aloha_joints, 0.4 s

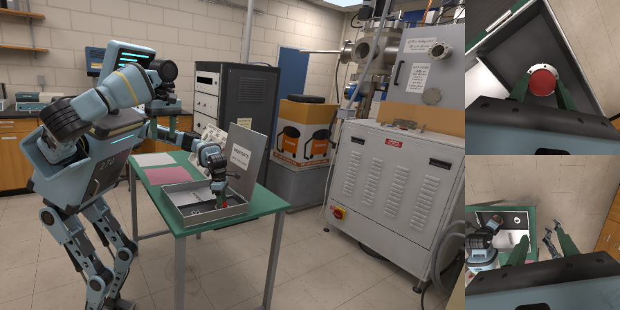R joints 151 39 -87 85 -62 116 -92, 468 -234 404, 0 0 -100, -56 -83 0, 56. L joints 105 8 -83 62 -110 84 -130, 632 38 37, 18 0 -98, -7 -100 -1, 50. Torso joints 419. Base. Camera 846 -1036 625, -16 94 -30, 98 19 8
[1.836, 0.140, -1.448, 1.088, -1.915, 1.465, -2.267, 0.45, 2.635, 0.676, -1.524, 1.488, -1.087, 2.020, -1.609, 0.51, 0.419, 0.000, 0.000, 0.000]

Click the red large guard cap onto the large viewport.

[1.838, 0.141, -1.447, 1.091, -1.913, 1.468, -2.266, 0.59, 2.634, 0.677, -1.524, 1.489, -1.087, 2.020, -1.609, 0.51, 0.419, 0.000, 0.000, 0.000]
